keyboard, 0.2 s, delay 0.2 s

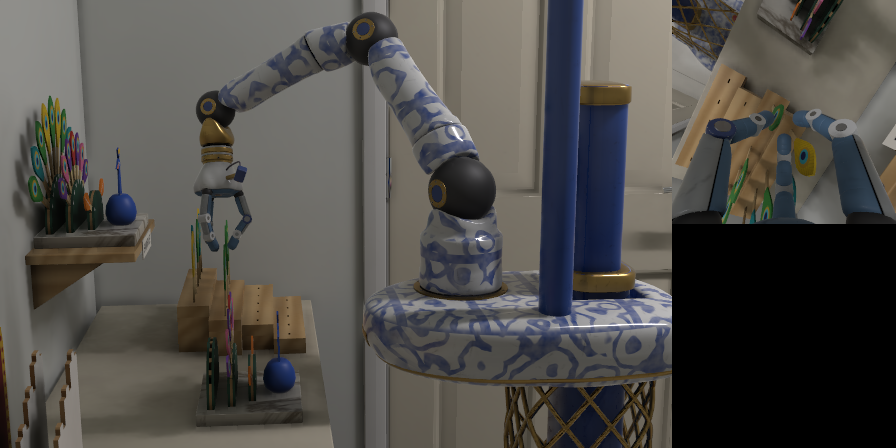R -221 403 1796, 3 95 -31, -100 1 -8, 26, tips 0 -22 147, 18 10 147, -17 10 147. Base. Camera 1394, 0 20 98, 100 1 0

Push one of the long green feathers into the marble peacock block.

> d1 f15 x17 thumb 0 5 0 index -3 -2 0 middle 3 -2 0
